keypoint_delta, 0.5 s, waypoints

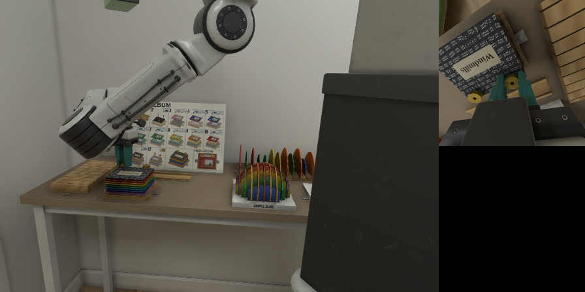R -326 309 909, 0 100 0, -93 0 36, 24. Base. Camera 372, 1 25 97, 100 -4 0

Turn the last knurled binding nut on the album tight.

R501499500469501483526500518 B500500500
